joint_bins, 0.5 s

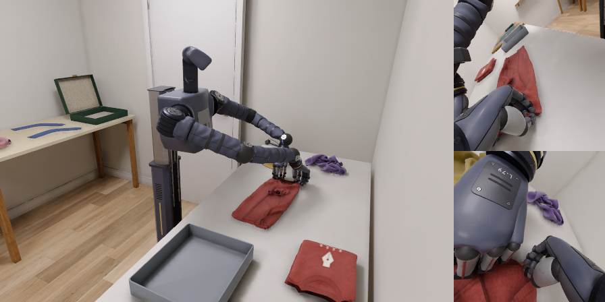R joints 67 -12 -90 43 78 -40 -11, 570 211 15, 0 1 -100, 42 91 0, 0, tips 15 41 122, 20 55 124, 4 54 123, -13 53 122, -28 55 109. L joints 45 59 -65 95 106 -60 -73, 450 230 18, 0 -6 -100, 4 100 -6, 0, tips 16 -43 121, 21 -57 124, 4 -54 124, -13 -53 122, -28 -55 109. Torso joints 706. Base. Camera 695 -1253 742, -32 88 -36, 94 35 2

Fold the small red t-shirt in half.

128 130 128 132 127 128 130 0 128 130 126 128 126 127 129 126 128 128 127 128 128 126 128 128 127 128 128 127 128 130 0 129 126 128 127 130 128 128 129 128 128 130 128 128 130 128 128 128 128 128
